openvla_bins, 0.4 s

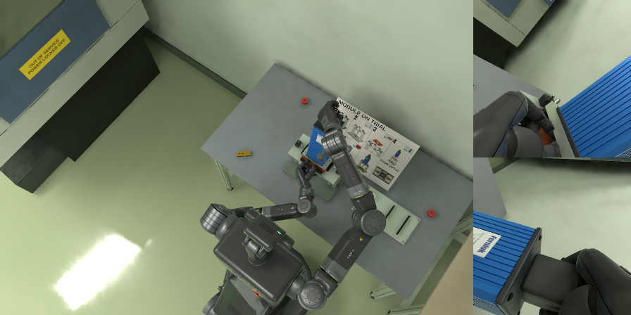R 389 -170 1648, 65 -33 68, -68 -65 34, 20, tips 14 29 122, 21 69 124, 4 58 121, -13 62 121, -28 65 109. L 340 20 1891, 63 -68 38, 78 54 -31, 0, tips 14 -40 123, 16 -57 126, 6 -44 69, -10 -41 62, -22 -40 56. Base. Camera 2026, -10 -37 -92

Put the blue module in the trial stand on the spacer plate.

134 126 136 124 124 130 13 128 128 128 128 128 128 128 128 128 128 128 128 128 128 128 129 130 132 123 124 129 0 128 127 128 128 130 128 128 128 128 128 128 127 128 128 128 128 128 128
